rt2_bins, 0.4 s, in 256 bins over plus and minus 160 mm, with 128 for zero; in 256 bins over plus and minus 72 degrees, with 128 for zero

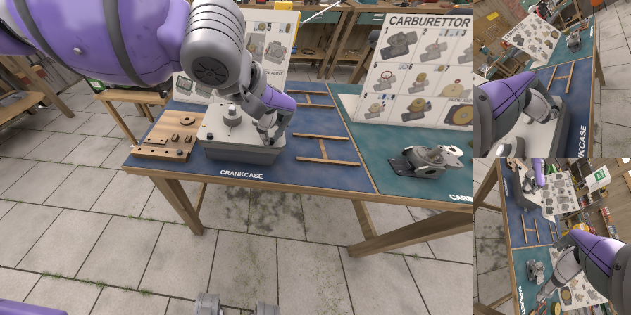R 348 -385 242, 27 -32 -91, 76 65 0, 96, tips 15 -12 123, 21 106 124, 4 106 125, -13 107 122. L 455 -34 104, 3 -3 -100, -62 78 -4, 0, tips 15 -36 124, 16 -58 126, 6 -44 64, -10 -42 56. Base. Camera 186 10 355, 63 8 -77, 13 -99 0

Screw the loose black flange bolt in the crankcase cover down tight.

0 128 128 128 128 128 128 0 128 128 128 128 128 128 128 128 128 128 128 128 129 127 128 127 128 64 255 128 128 128 128 128 128 128 128 128 128 128 128 128 128 128
